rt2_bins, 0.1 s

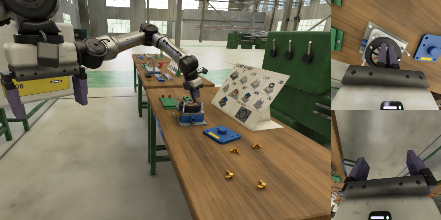R 519 -77 1131, 0 0 -100, 0 -100 0, 94. L 295 653 949, 8 33 -94, 96 -27 -1, 4. Camera 911 -175 1256, -66 66 -36, 70 72 2

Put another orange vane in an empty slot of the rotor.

0 128 128 128 128 128 128 0 128 128 126 128 128 128 255
